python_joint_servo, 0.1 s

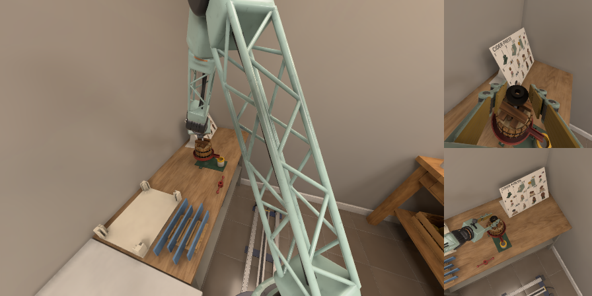R joints -6 34 119 -145 31 -19, 947 3 1107, 79 -21 -57, -26 -97 0, 57. Torso joints 155. Base. Head -20 36. Camera 62 180 1601, 76 -28 -58, -34 -94 0
arm.servo_j([-0.112, 0.587, 2.078, -2.525, 0.534, -0.326])
arm.gripper.move(0.057)
torso.move(0.155)
base.move(0.000, 0.000, 0.000)
head.move(-0.351, 0.621)

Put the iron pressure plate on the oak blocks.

arm.servo_j([-0.111, 0.590, 2.077, -2.527, 0.536, -0.323])
arm.gripper.move(0.047)
